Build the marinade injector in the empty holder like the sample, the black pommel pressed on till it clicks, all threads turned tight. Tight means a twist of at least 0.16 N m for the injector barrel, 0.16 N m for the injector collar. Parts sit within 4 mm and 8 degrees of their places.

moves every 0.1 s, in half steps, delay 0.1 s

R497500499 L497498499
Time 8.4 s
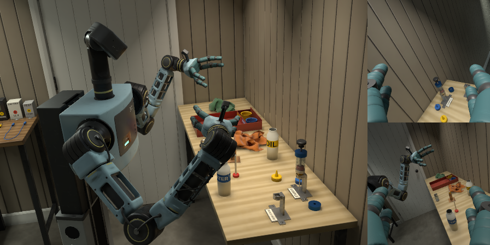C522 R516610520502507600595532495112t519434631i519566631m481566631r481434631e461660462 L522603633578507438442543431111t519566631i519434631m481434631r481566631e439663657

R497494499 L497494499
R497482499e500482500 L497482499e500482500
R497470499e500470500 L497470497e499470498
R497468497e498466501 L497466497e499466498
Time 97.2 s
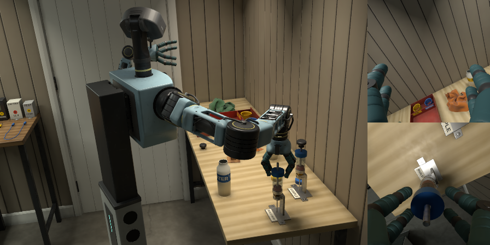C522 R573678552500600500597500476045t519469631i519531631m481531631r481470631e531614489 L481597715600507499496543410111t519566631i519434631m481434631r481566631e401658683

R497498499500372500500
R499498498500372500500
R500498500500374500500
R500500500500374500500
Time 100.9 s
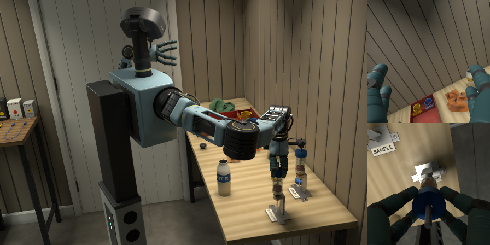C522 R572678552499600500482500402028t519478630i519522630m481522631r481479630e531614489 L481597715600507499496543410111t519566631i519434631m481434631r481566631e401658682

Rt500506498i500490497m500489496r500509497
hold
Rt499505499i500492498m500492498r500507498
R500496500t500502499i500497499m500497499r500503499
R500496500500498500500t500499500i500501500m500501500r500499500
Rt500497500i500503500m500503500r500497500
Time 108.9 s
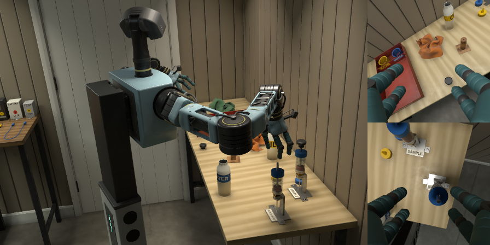C522 R574657559518598513535506407060t518462630i519538631m481538631r481462631e526608485 L495649711571570499469530410074t519545631i519455631m481455631r481545631e392644688

R511474554515474465500 L532606483500500544500
R512478556513474466500 L533606485500500544500
R510482548512478468500 L526592490502500539500e571360585
R509486540508482474500e500500500 L515576500501498532500e583308573
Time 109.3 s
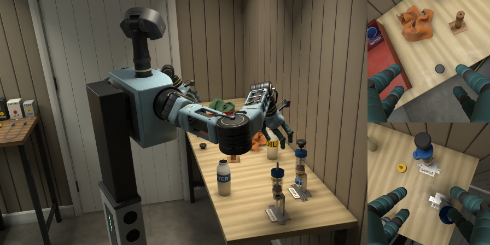C522 R577652568534590525551505414060t518462630i519538631m481538631r481462631e526608485 L501668708550587499462521410075t519546631i519454631m481454631r481546631e398631702

R505488531507486477500e503502501 L508560503501498526500e602304551
R503488527506488480500 L515558493500500524500e630338532
R503494516505492487500 L522572490500500529500
R503496507 L528590490500500535500
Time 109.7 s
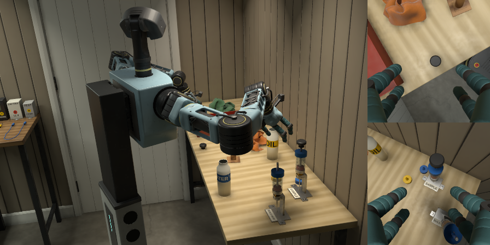C522 R578650575544583533560500420060t518462630i519538631m481538631r481462631e527608485 L503682708532595500459514410076t519546631i519454631m481454631r481546631e415599712

L529602487500500539500
L527600488499500538500
L518590487498500529500e643514471
L509574491498500521500e636494452
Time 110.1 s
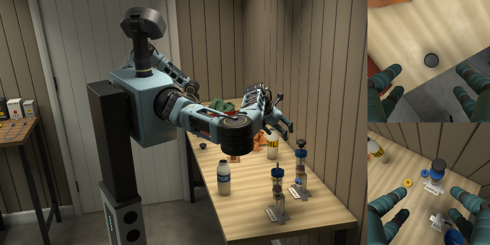C522 R579650577546582535561500421060t518462630i519538631m481538631r481462631e527609485 L507699707510600500457504410076t519546631i519454631m481454631r481546631e445593712

L503546497500500511500e601488457
Le554492474
hold
hold
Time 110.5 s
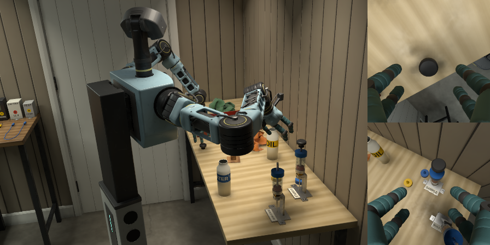C522 R579650576546582535561500421060t518462630i519538631m481538631r481462631e527608485 L509709706500600500457499410076t519546631i519454631m481454631r481546631e463592706

hold
hold
hold
hold
